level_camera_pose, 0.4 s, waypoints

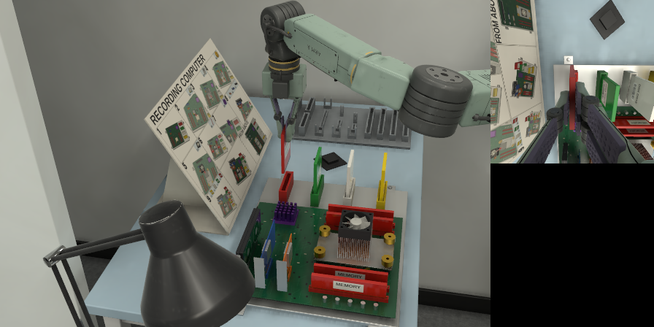R 53 654 1145, 0 100 1, 97 0 -25, 6. Base. Camera 809, -3 54 84, 100 5 0
R513663536500600501597500475006 B500500500

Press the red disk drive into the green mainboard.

R513667529500600500597500475000
